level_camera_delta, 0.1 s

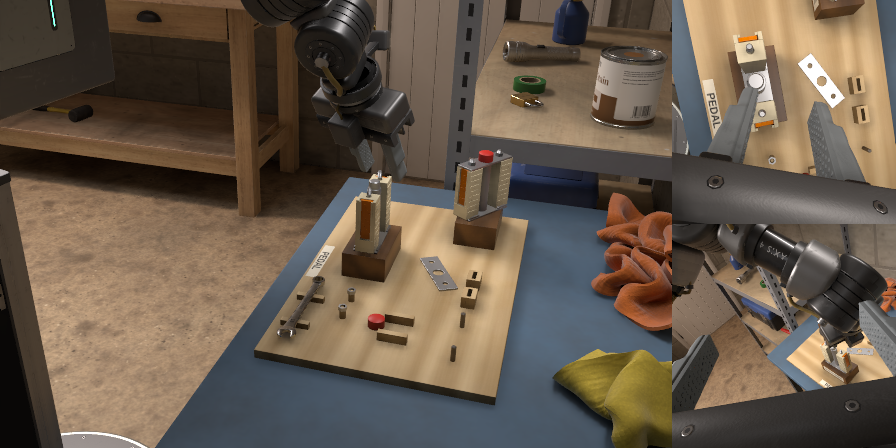R -196 60 791, 77 23 60, 58 15 -80, 110. L 62 385 907, 29 88 36, 78 0 -63, 40. Base. Camera 558, 0 46 89, 100 -1 0

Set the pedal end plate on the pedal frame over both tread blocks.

R502501501500500500500 L519498498497548504500 B500500500
